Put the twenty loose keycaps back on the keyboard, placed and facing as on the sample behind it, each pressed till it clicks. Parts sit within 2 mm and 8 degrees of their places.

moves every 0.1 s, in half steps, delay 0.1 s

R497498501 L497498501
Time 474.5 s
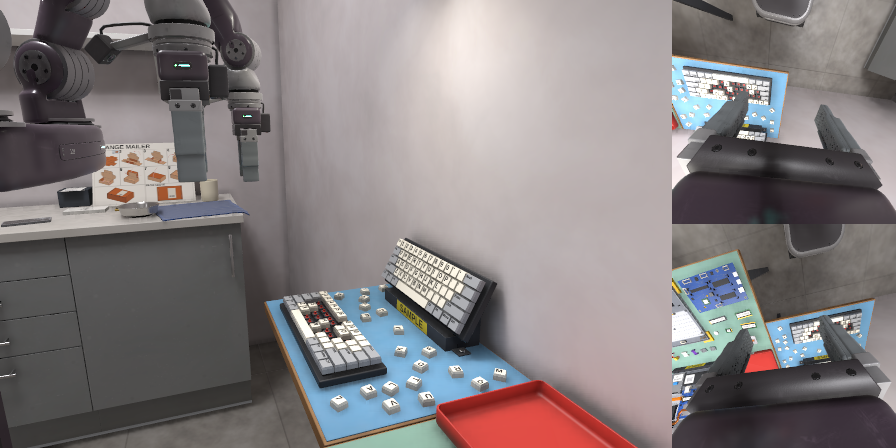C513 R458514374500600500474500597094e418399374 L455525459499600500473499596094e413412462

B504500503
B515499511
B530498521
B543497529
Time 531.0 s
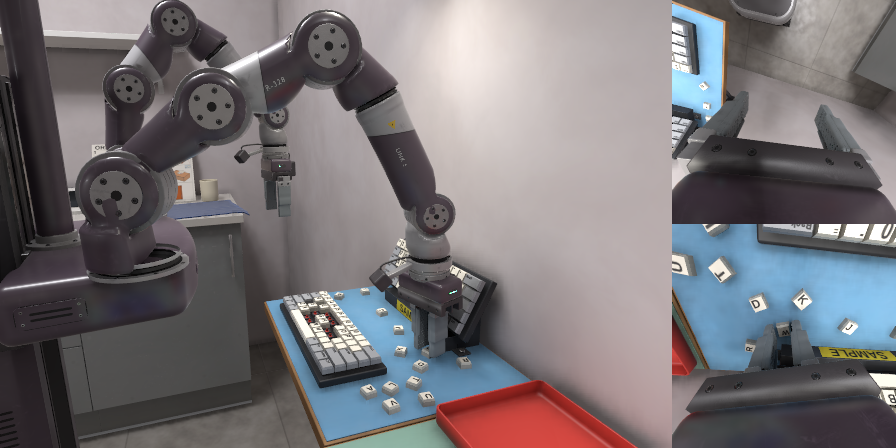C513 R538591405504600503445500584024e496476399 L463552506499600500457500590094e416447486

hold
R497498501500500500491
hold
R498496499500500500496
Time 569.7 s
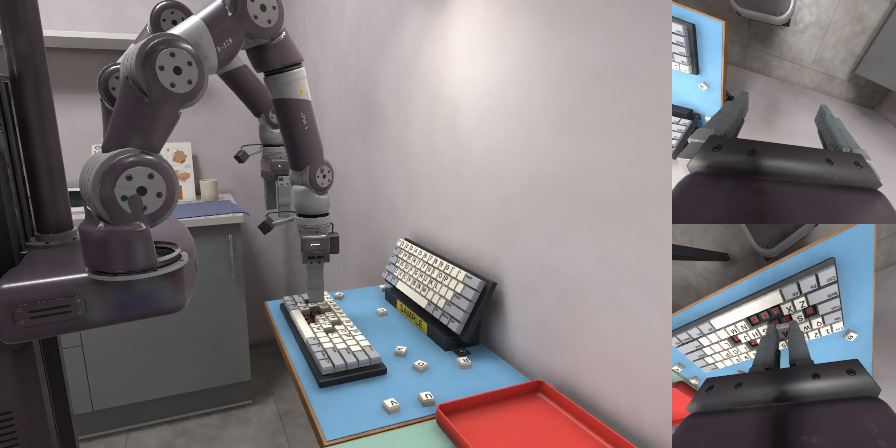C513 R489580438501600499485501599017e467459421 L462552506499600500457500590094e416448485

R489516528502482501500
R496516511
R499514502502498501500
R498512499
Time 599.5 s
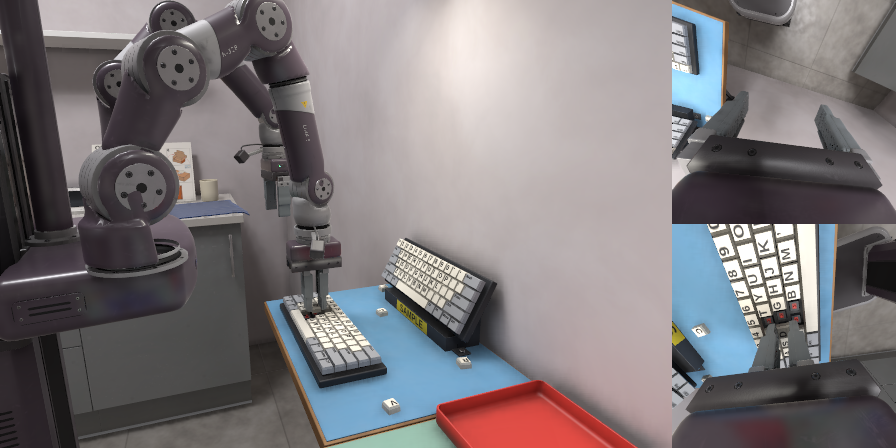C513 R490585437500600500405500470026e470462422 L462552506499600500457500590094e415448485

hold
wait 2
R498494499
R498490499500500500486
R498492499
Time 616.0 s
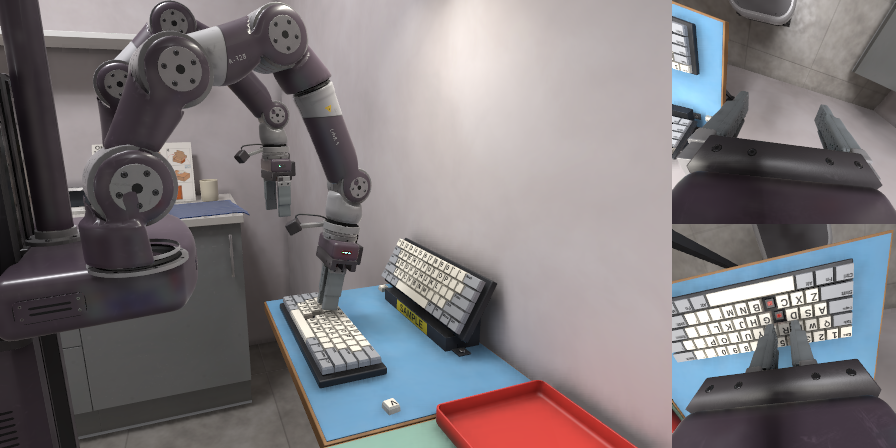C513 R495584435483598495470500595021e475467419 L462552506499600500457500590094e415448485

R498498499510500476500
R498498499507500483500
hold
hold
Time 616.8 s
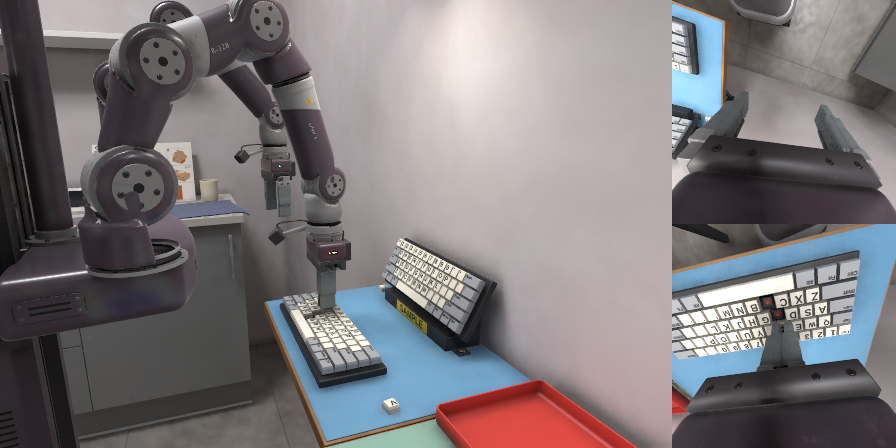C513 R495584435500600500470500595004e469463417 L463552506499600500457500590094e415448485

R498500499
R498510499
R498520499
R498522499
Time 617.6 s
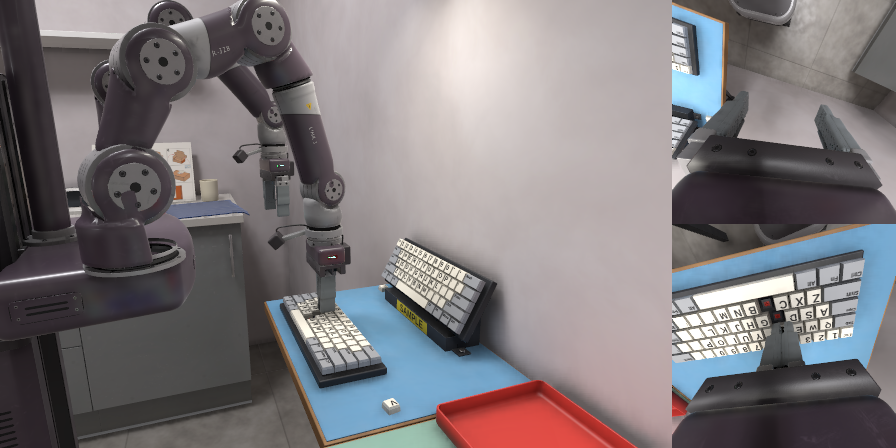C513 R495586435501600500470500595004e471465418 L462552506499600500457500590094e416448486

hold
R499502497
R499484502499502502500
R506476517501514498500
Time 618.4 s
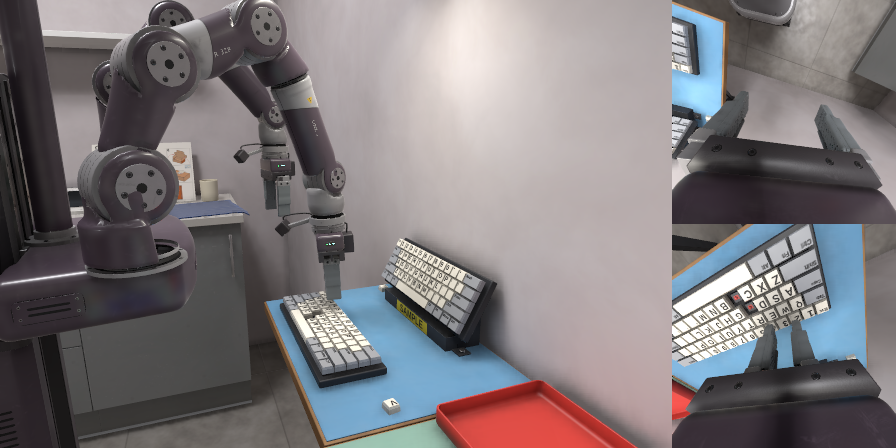C513 R500582446507600499502501600023e468464422 L462552506499600500457500590094e415448485

R562500615495600479500
R573506609491600479500
R578514596490594481500
R566518563491570486500e538592560 Le502502501
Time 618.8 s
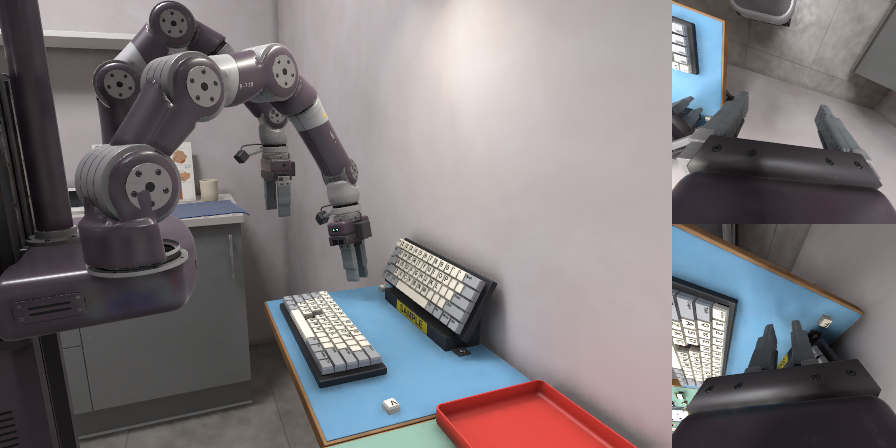C513 R514583470515597484568502573023e470477438 L462552506499600500457500590094e415448485

R541514527495540491500
R519506506500518496500
hold
hold
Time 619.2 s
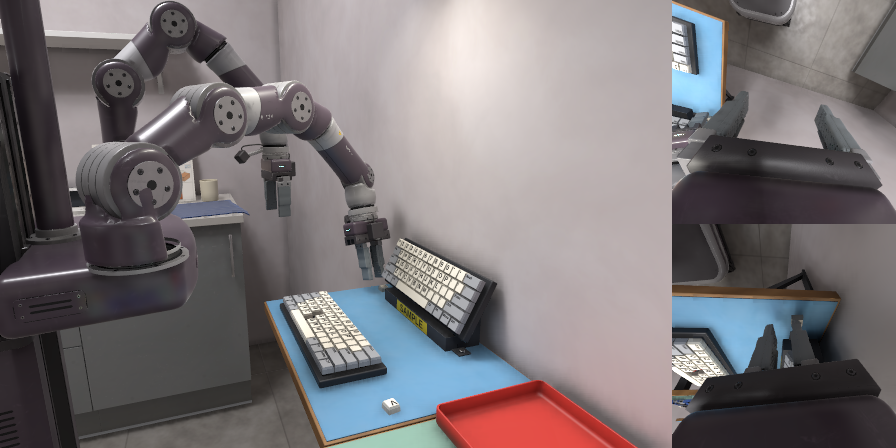C513 R522585476514596476585500552023e476491446 L462552506499600500457500590094e415448485

R499498497
hold
hold
R500498496e504492501 Le502502501 B500501500
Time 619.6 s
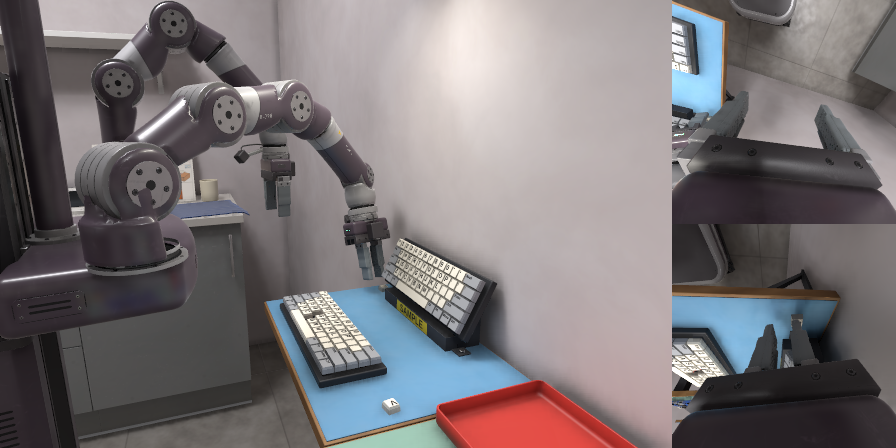C513 R522585476515596476585500552023e476491446 L462552506499600500457500590094e415448485

R501498492 B500502500
R502498490 B500504500
R503498488 B500506500
R505498487 B500508500
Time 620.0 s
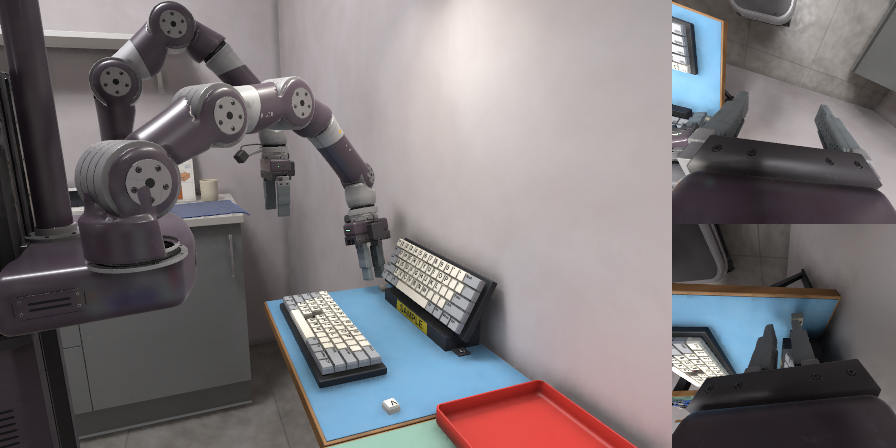C513 R522585475515596476585500552023e476489447 L462552507499600500457500590094e415448486

R507498483 B500509500
R508498480 B500510500
R510498476 B500512500
R510498476 B500513500
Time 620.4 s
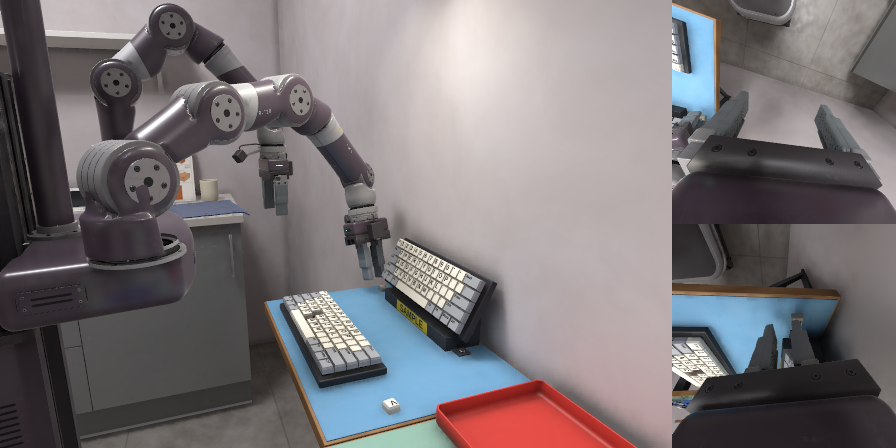C513 R522585475515596476585500552023e476488448 L460552511499600500457500590094e413448489

R510498474 B500514500
R511498472 B500515500
R514498471 B500516500
R514498469 B500516500
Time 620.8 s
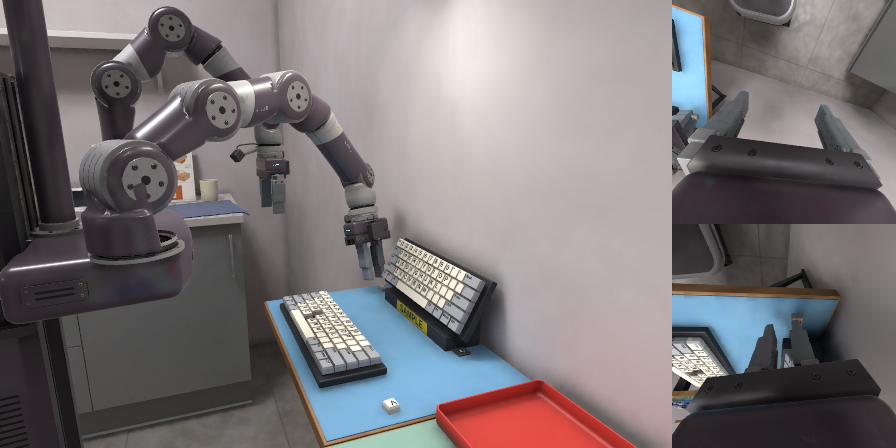C513 R522585475515596476585500552023e475486451 L458552516499600500457500590094e411448495

R514498469 B500516500
R513498468 B500517500
R513498467 B500517500
R513498468 B500517500
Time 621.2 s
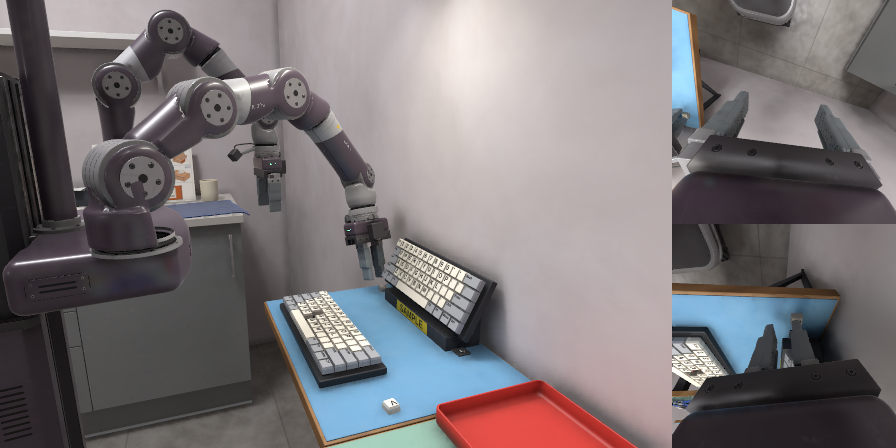C513 R522585475515596476585500552023e474485454 L455552523499600500457500590094e408448501

R512498470 B500516500
R514498471 B500516500
R514498471 B500515500
R511498472 B500514500
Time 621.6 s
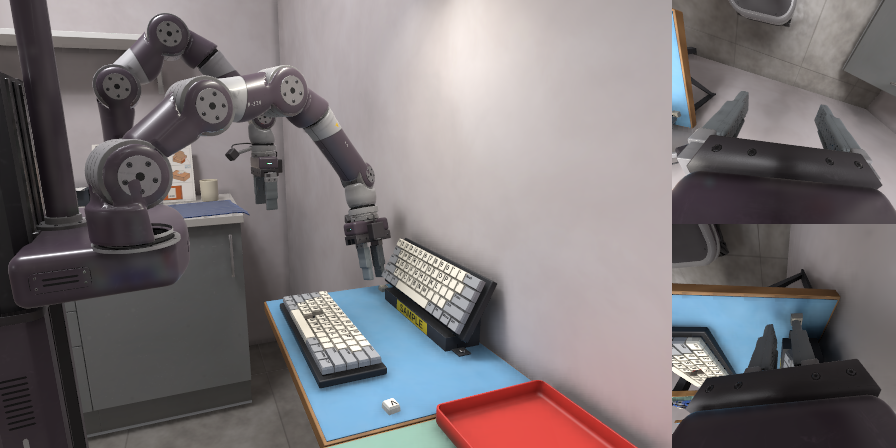C513 R522585475515596476585500552023e473483457 L451552529499600500457500590094e405448507

R510498474 B500513500
R510498476 B500512500
R508498480 B500511500
R507498481 B500510500
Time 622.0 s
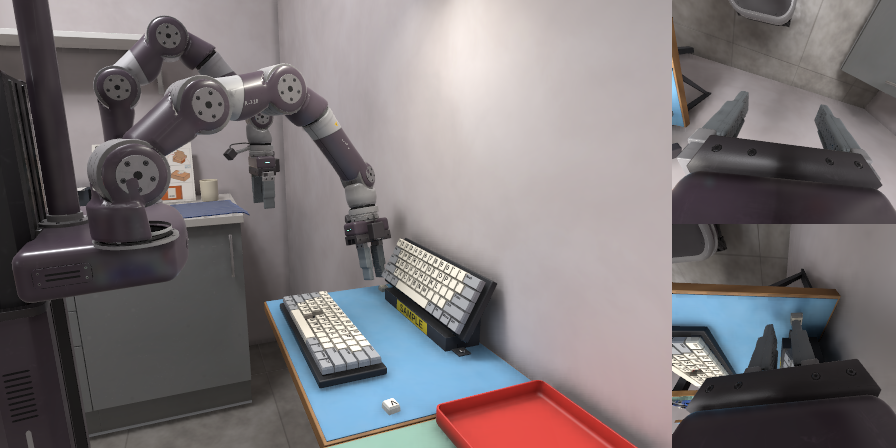C513 R522585475515596476585500552023e472482459 L449552534499600500457500590094e402448513

R506498485 B500508500
R505498487 B500506500
R504498491 B500505500
R503498493
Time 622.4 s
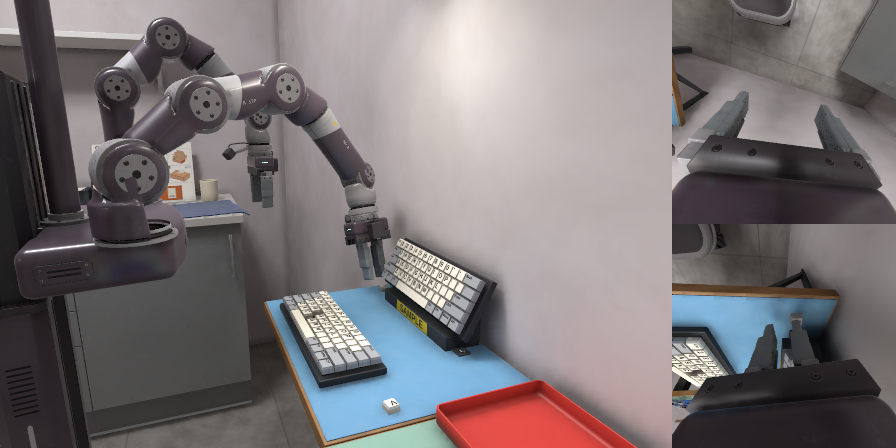C513 R522585475515596476585500552023e472482460 L448552537499600500457500590094e401448516

hold
hold
hold
R513504501498512499500
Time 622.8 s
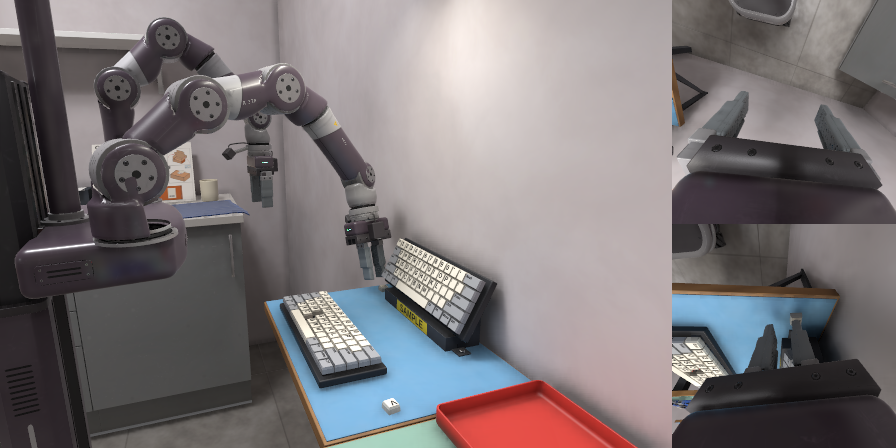C513 R522585475515596476585500552023e471482461 L448552537499600500457500590094e400448516

R525510503496522499500
R523510503496522499500
R514504501497514497500
R504500500
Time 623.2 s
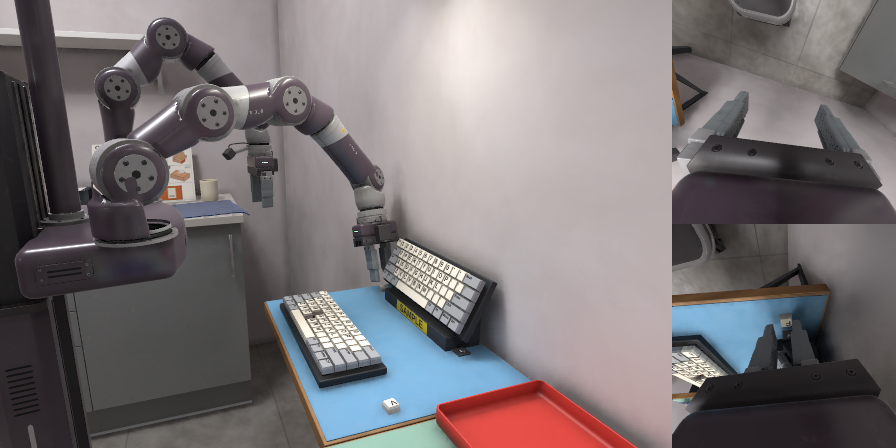C513 R527587476512595472591500541023e474487462 L448552537499600500457500590094e400448516

hold
R498498499500500500500
hold
hold
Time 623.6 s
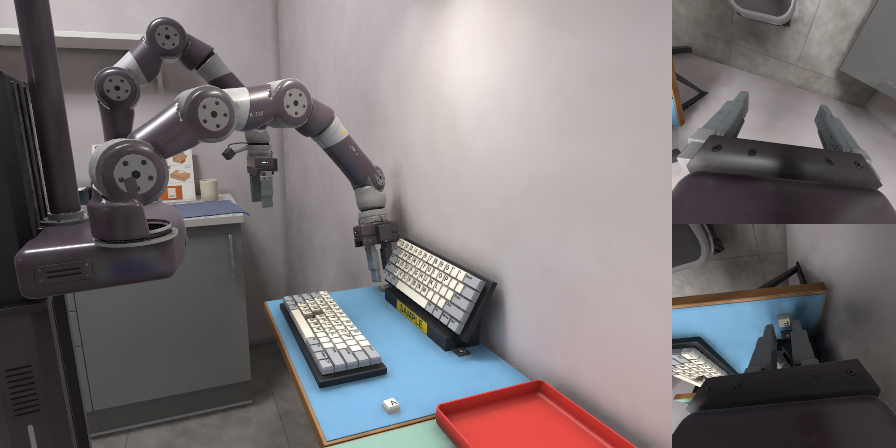C513 R527587476512595472592500539023e475489462 L448552537499600500457500590094e400448516

R502508501500502500500
R502518501500504500500
R500520500
R500516500
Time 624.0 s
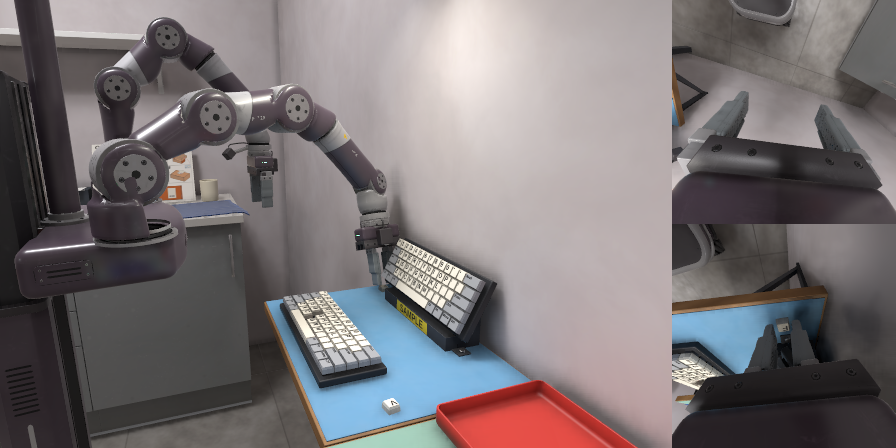C513 R527590476511595471593501538023e475491463 L448552537499600500457500590094e400448516

R498510499
R498504499501500498491
hold
hold
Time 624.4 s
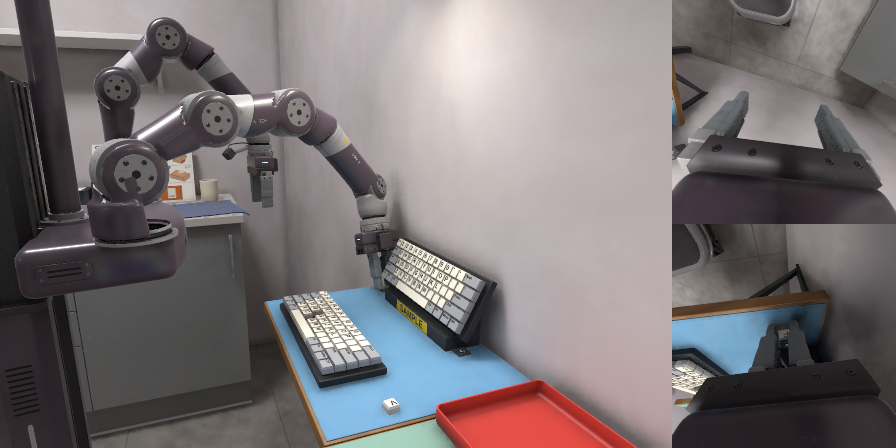C513 R528592476512595471593500538017e476493463 L448552537499600500457500590094e400448516

hold
R498496499500500500495
R498484499
R494470498
R480456496500488500500
R462450492500472500500
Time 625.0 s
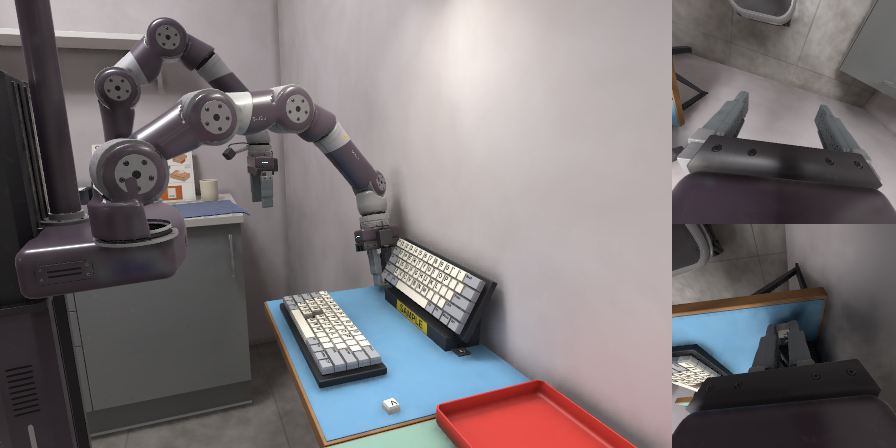C513 R527589476512595471593500538017e475490463 L448552537499600500457500590094e400448516

R438454471499450502500
R420464447499432502500
R418478425499424502500
R425492412499422502500
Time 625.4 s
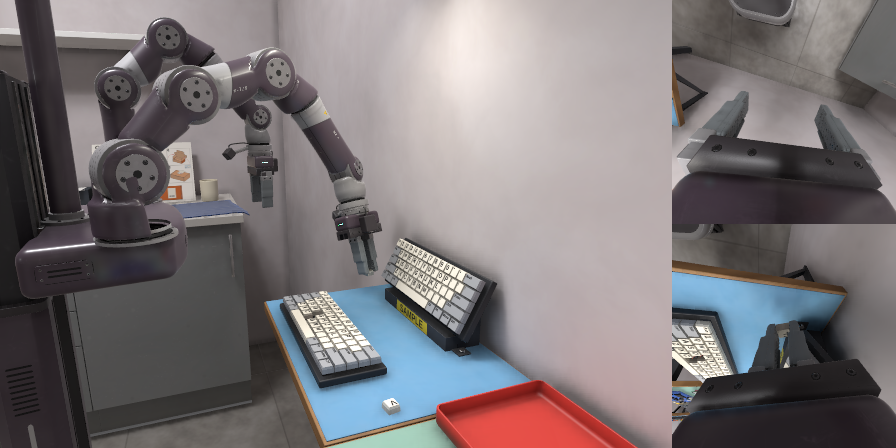C513 R516580471521595477575499567017e465473458 L448552537499600500457500590094e400448516

R434498405499420502500
R439500403499420502500
R442500402499420502500
R446502403499424502500
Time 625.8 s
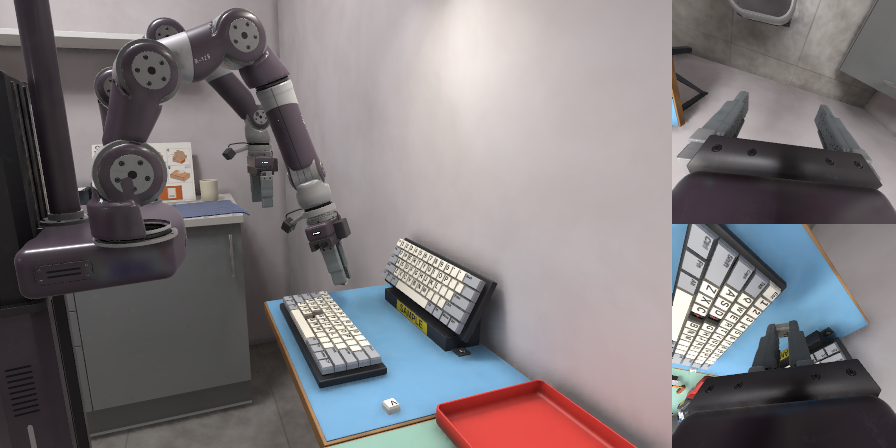C513 R502579452531595493525499597017e455462442 L448552537499600500457500590094e401448516

R455504418497436501500
R466508435498450499500
R480514458498468499500
R490516477500484500500
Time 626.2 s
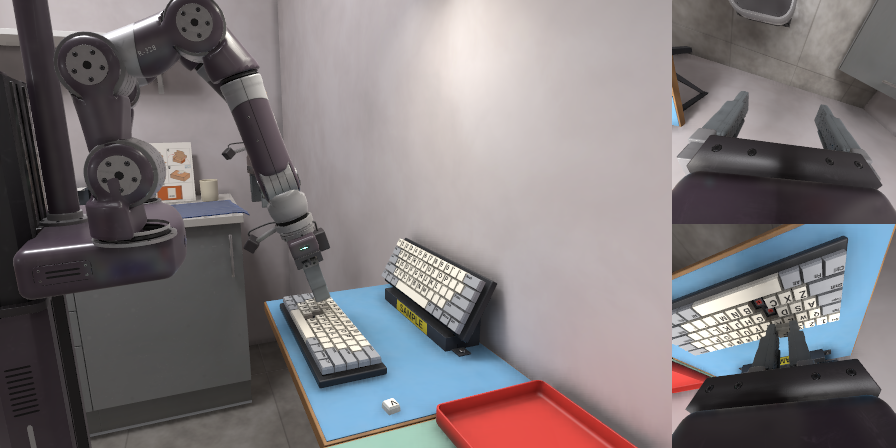C513 R492580435530595508477499597017e445462426 L448552537499600500457500590094e401448516

R497512490499494502500
R499506497
R500504500
R500504500
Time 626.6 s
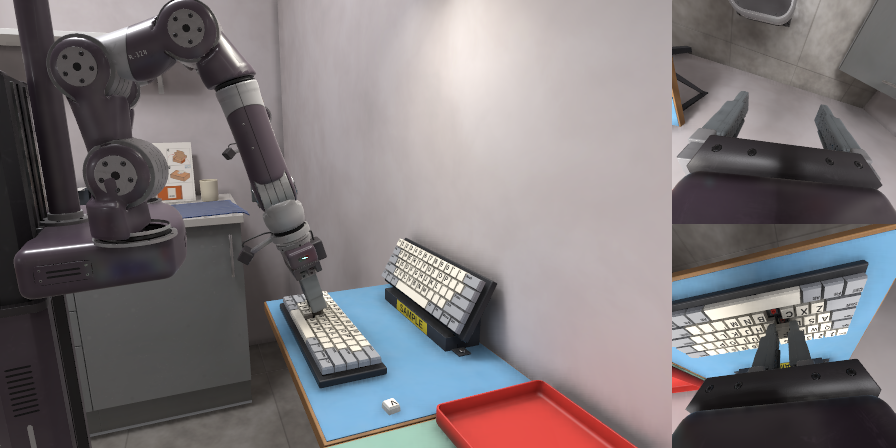C513 R491583432529595510470500595017e445464423 L448552537499600500457500590094e401448516

hold
hold
hold
R498502499
R497506497
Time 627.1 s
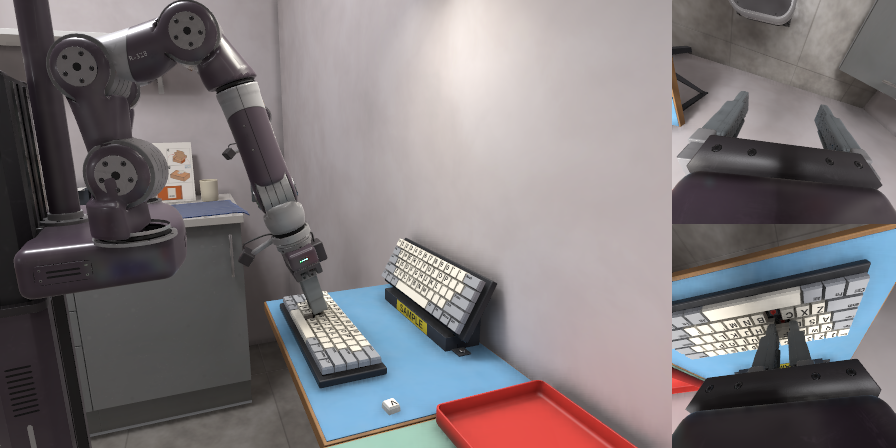C513 R491583432529595509470500595017e445465424 L448552537499600500457500590094e401448516

hold
hold
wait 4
R497498501
hold
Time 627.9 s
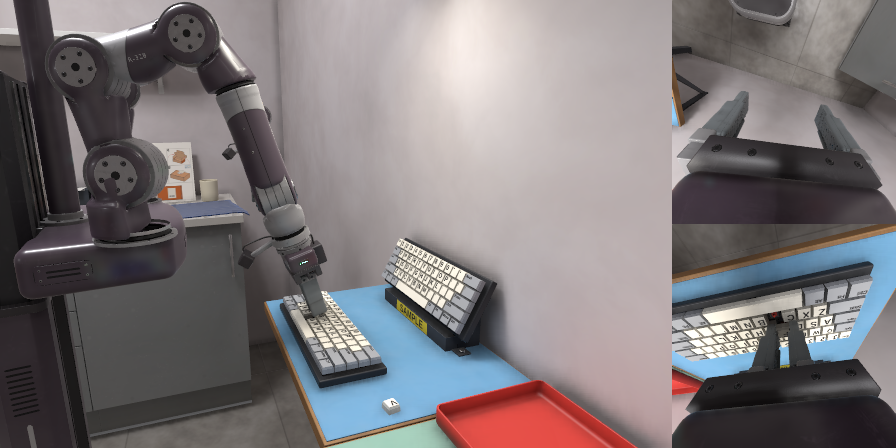C513 R491584432529595509470500595017e445466423 L448552537499600500457500590094e401448516

hold
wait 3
R500498500501500498510
R500498500501500498504
hold
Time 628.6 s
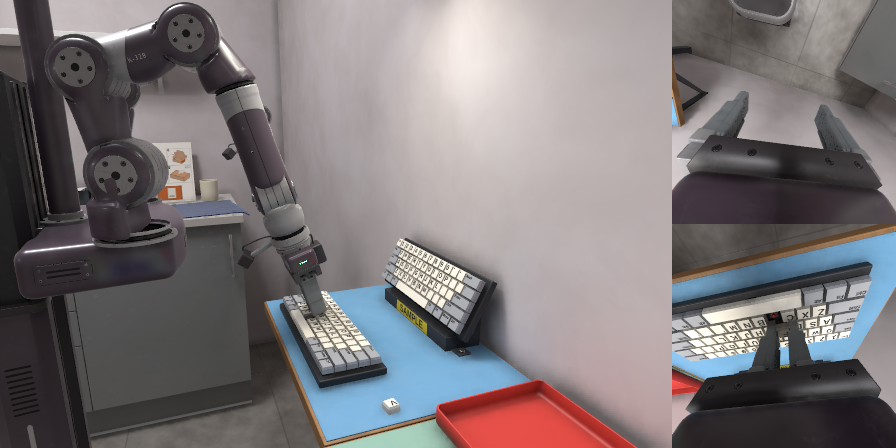C513 R491584432529595510470500595017e444466423 L448552537499600500457500590094e401448516

hold
hold
hold
R498494499496500511500
R498490499492498520500
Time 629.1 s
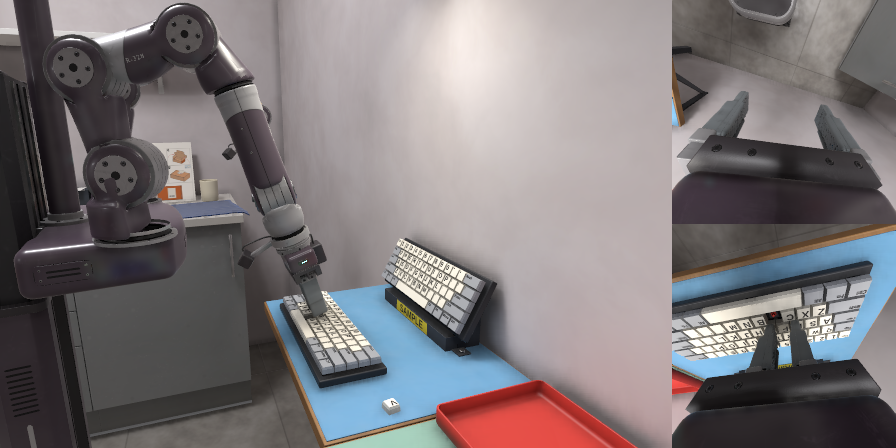C513 R491584432529595509470500595021e444466423 L448552537499600500457500590094e401448516

R500496500492498520500
R500500500493500517500
R500498500494500515500
R496500500495500513500
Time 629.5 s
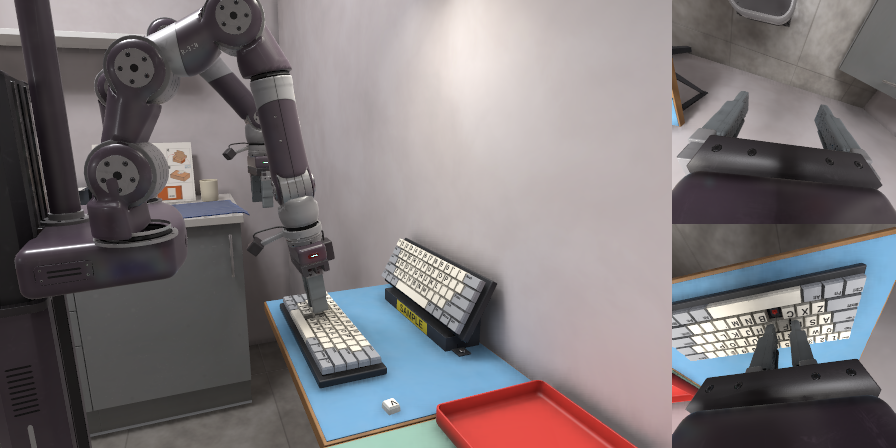C513 R491583432515599504470500595021e461459427 L448552537499600500457500590094e401448516

R496502500497500507500
hold
R498496499500500500500
hold
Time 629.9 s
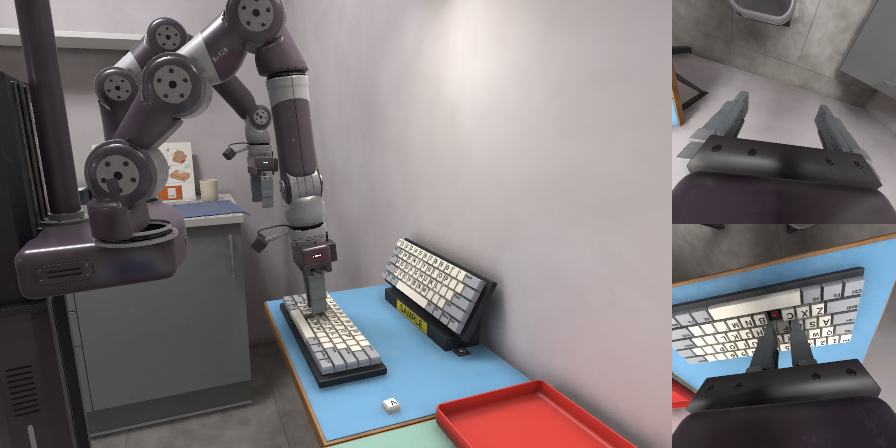C513 R491584432510599503470501595021e469458429 L448552537499600500457500590094e400448516

hold
hold
hold
hold
hold
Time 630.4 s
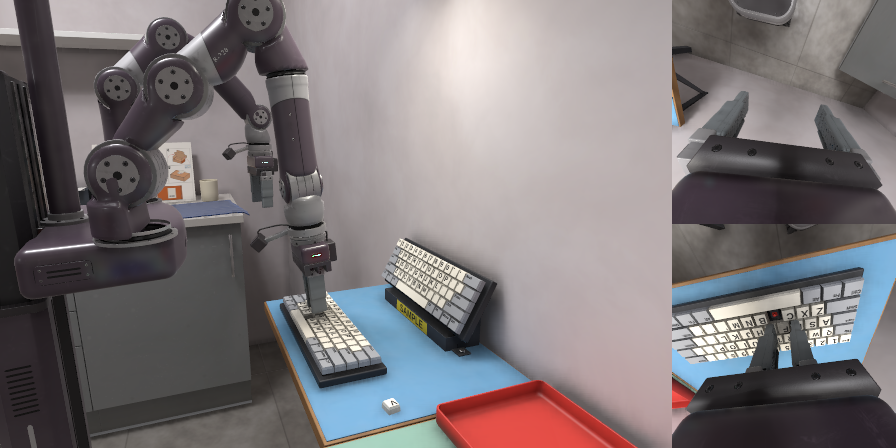C513 R491583432510599503470500595021e469458428 L448552537499600500457500590094e400448516

hold
R500498500500500500486
R502496501493502497500
R502494501485502494500e490498524
R503492499486502499500
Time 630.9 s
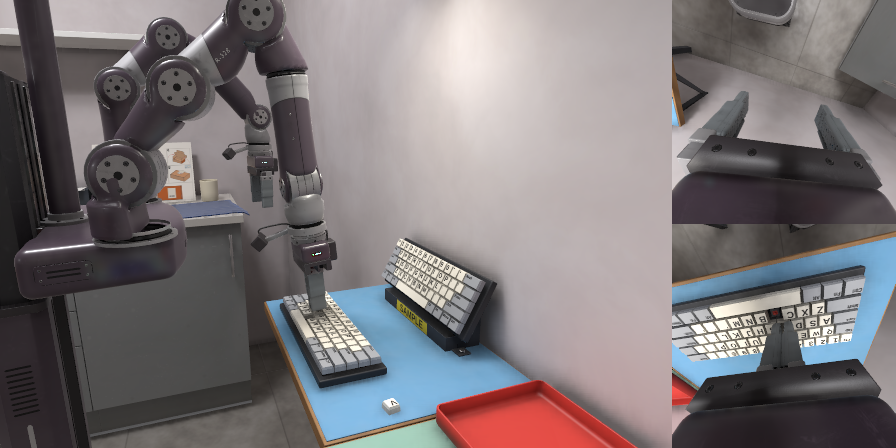C513 R491583432511599499470504595005e469458429 L448552537499600500457500590094e400448516

R499496497490500509500e504500510 Le502500501
R500498496497500514500
R491500501503500519500
R491498507510498517500
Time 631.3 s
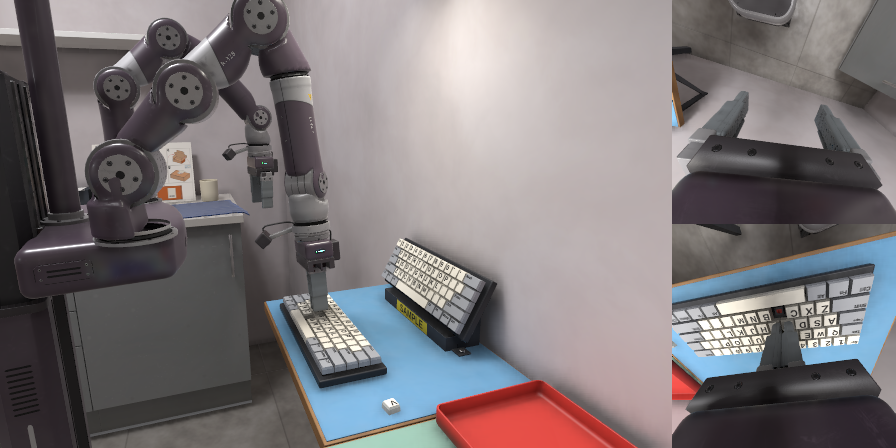C513 R492583431507600493471509595005e469458432 L448552537499600500457500590094e401448516

R494504509515498510500
R499504502
R500500500
hold
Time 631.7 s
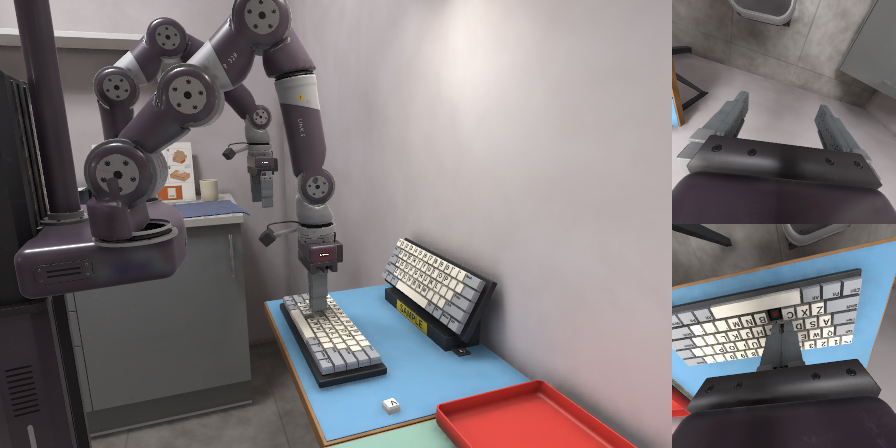C513 R491584432500600500470500595005e471459429 L448552537499600500457500590094e400448516

hold
hold
R498510499
R496520499
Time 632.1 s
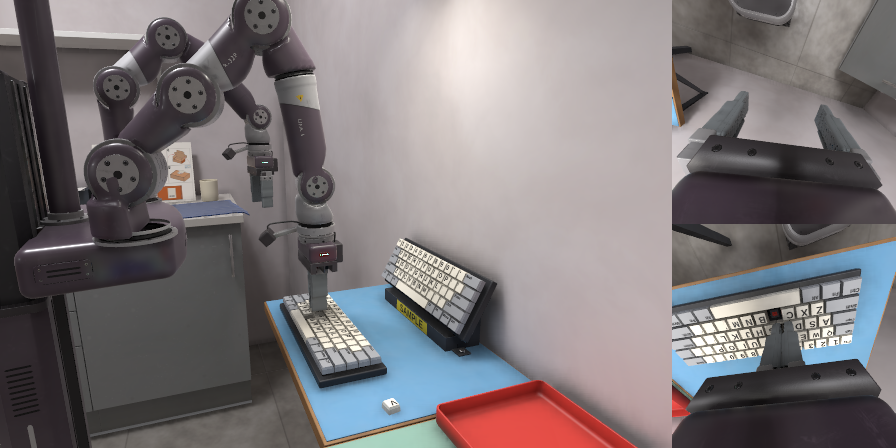C513 R491584432500600500470500595005e471459429 L448552537499600500457500590094e400448516

R496520499
R498518499
R496520499
hold
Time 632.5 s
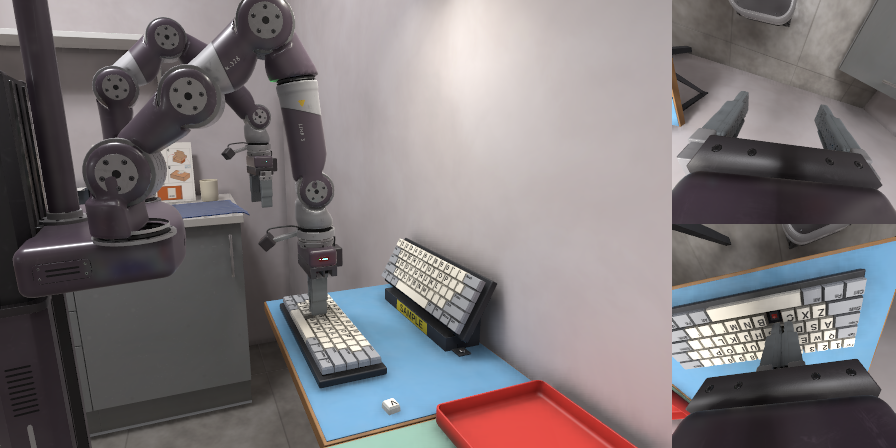C513 R491586432501600500470500595005e473461430 L447552537499600500457500590094e401448516

hold
R496500499
R497484497
R505476483
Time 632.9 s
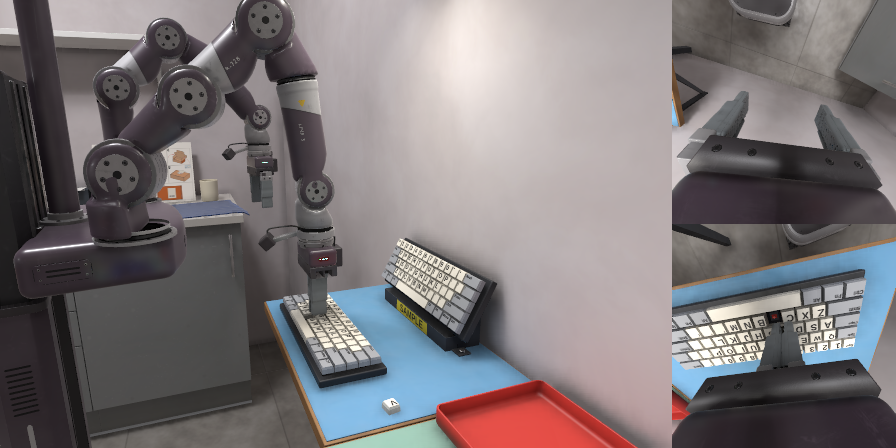C513 R491585432500600500470500595005e472461430 L448552537499600500457500590094e401448516

R512476464500498500519
R525486437
R539496412500496500500
R547500398500494500500
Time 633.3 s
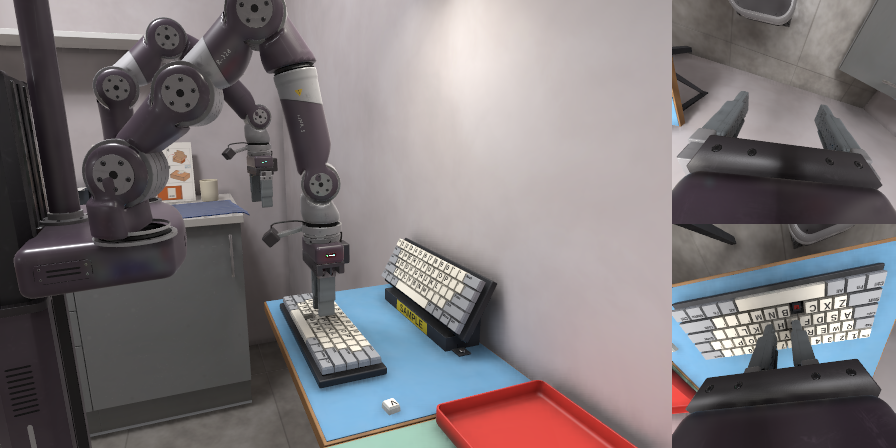C513 R495582422500600501468500595024e470458423 L447552537499600500457500590094e400448516

R546500394500494500500
R543498397498494499500
R545498397498494499500
R546502395498494499500
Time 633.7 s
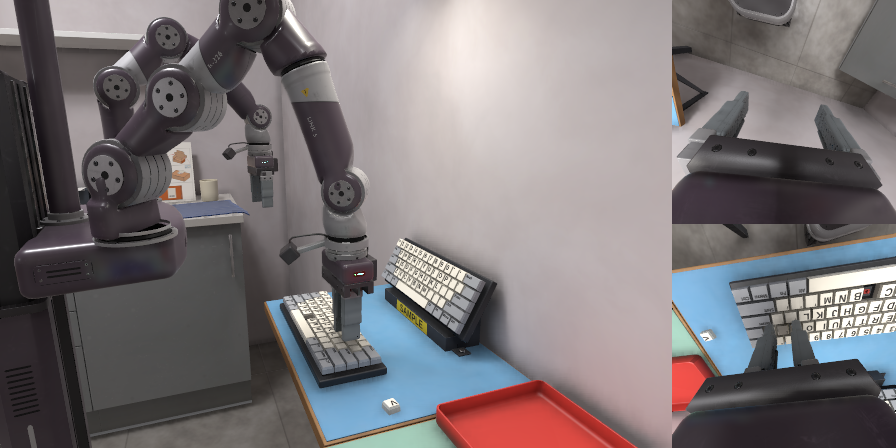C513 R504582400499600501464499593024e473461409 L448552537499600500457500590094e400448516

R545510397498494499500
R544524399496494499500
R541534407496496499500
R528524434498496499500
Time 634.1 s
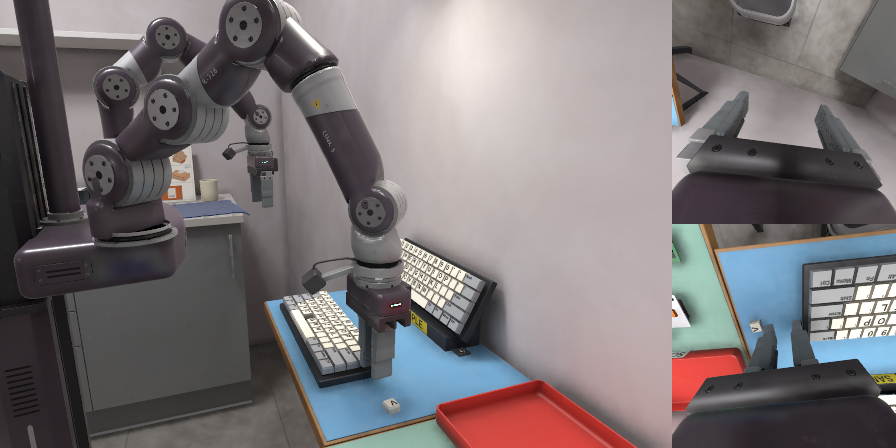C513 R513586378499600501460499592024e476470396 L448552537499600500457500590094e400448516

R515508463
R506500485
hold
hold
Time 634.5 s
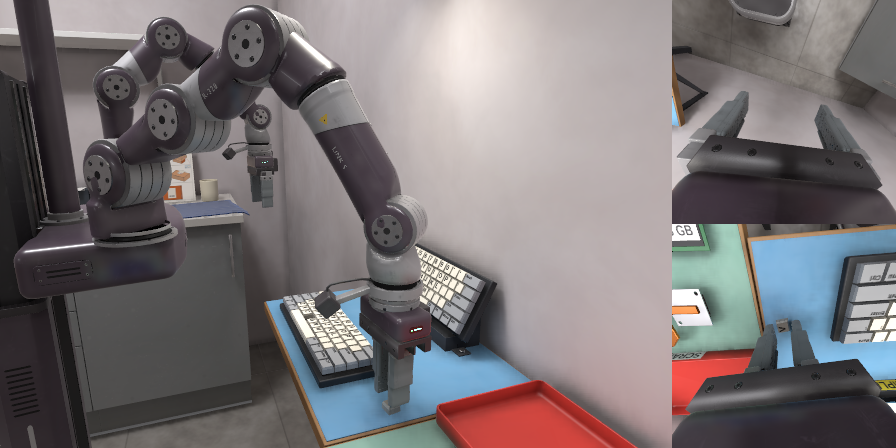C513 R517588371499600501459499591024e478476390 L448552537499600500457500590094e400448516

hold
hold
hold
R497496503
hold
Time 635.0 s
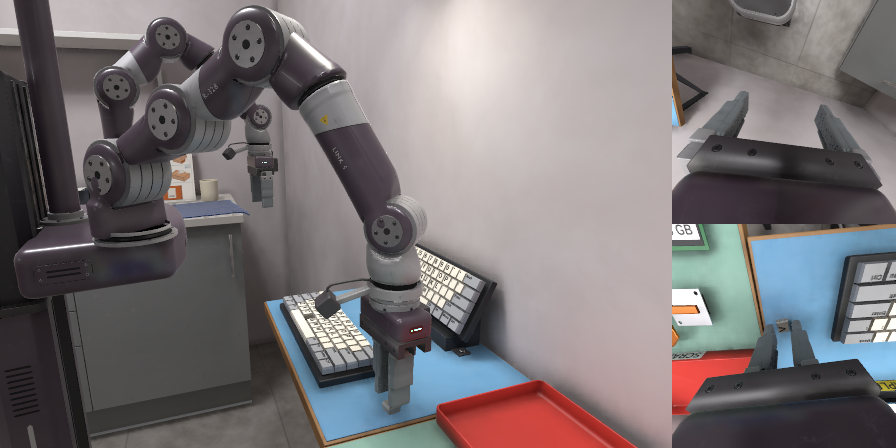C513 R517588371499600501459499591024e478476390 L448552537499600500457500590094e400448516

hold
hold
R498506499
R496514499499502497500
R496514499
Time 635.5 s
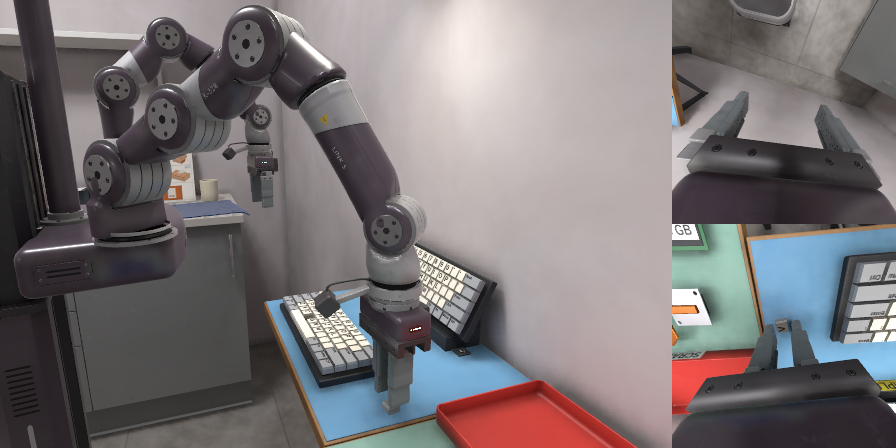C513 R517589371499600500459499591024e478476390 L448552537499600500457500590094e400448516

R498510499
hold
R497502501500500500491
hold
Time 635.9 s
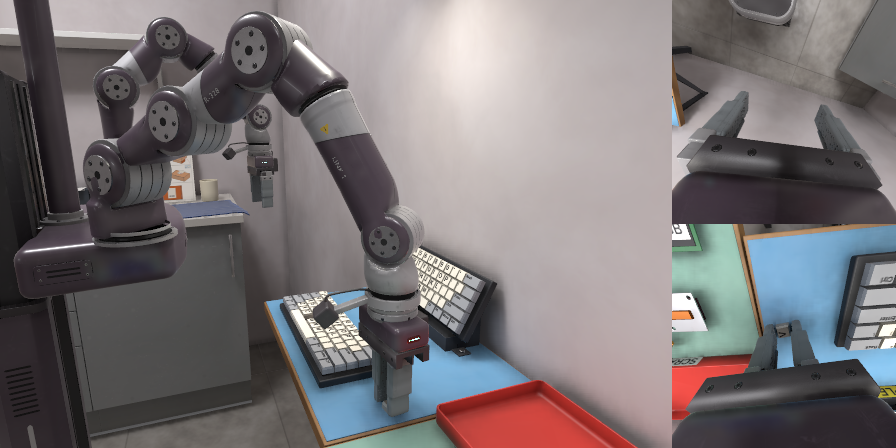C513 R516592370500600500460500592024e479478390 L448552537499600500457500590094e400448516

hold
R497498501500500500496
R497496501
R497484501
R497470503500498500500
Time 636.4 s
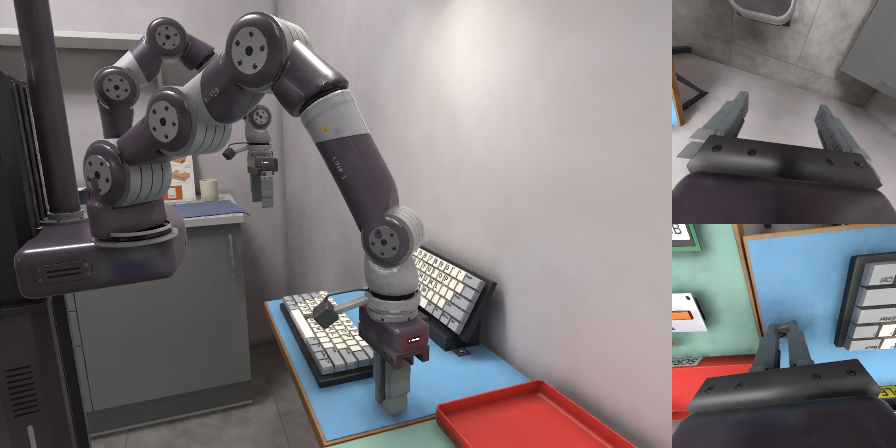C513 R516591371500600500460500592017e479478390 L448552537499600500457500590094e400448516

R489458517500488500500
R479456537500472500500
R463458567500452500500
R449466592500434500500
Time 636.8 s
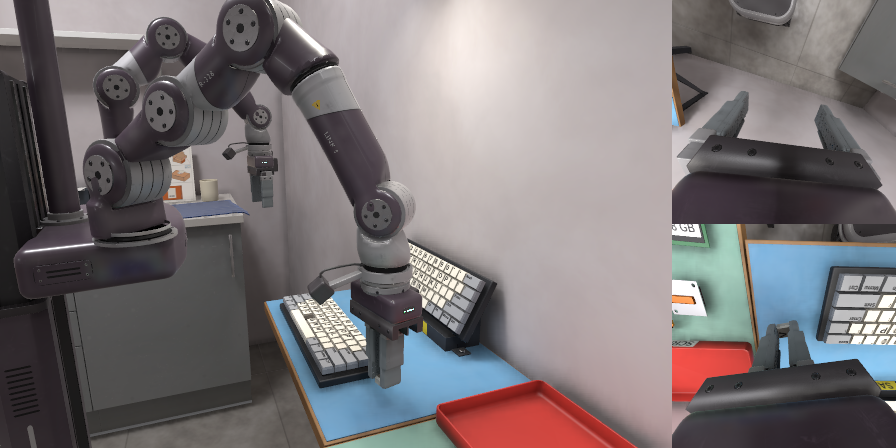C513 R514583376501600500447501585017e476471393 L448552537499600500457499590094e400448516

R441478606500424500500
R438490607501420503500
R438498607501420503500
R441500606502422501500
